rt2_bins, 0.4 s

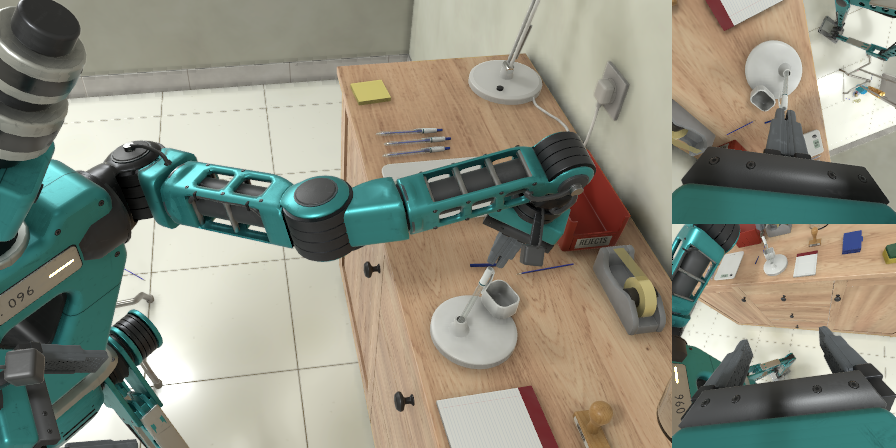R 317 -50 291, 22 72 -66, 89 -42 -16, 94. L 499 484 180, -24 5 -97, -94 -25 22, 3. Camera 722 -206 910, -43 57 -70, 79 61 1

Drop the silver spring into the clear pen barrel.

0 128 128 128 128 128 128 0 127 126 119 128 128 128 254
